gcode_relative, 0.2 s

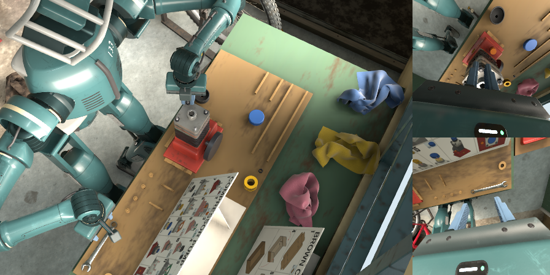R 302 -327 215, -1 1 -100, -3 -100 -1, 58. L 320 115 229, 0 0 -100, 90 43 0, 15. Base. Camera 750 -527 1696, -20 35 -91, 87 48 -1

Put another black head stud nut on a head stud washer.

T2 G91 G1 X0.6 Y-0.3 Z-0.6 A0.1 B0.2 C1.1 S27.0
